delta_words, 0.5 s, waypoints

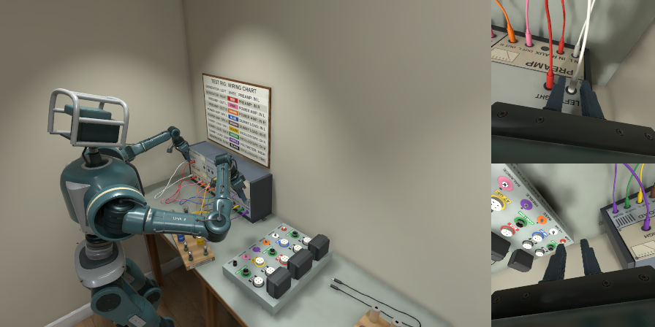R -30 718 1119, 33 93 16, -46 1 89, 25. L -385 798 1700, 26 94 21, -64 0 77, 25. Base. Camera 1779, -1 44 90, 100 2 0

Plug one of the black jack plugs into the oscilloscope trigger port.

L left 43 up 83 near 35 tipnear 1 tipleft 2 B500500500
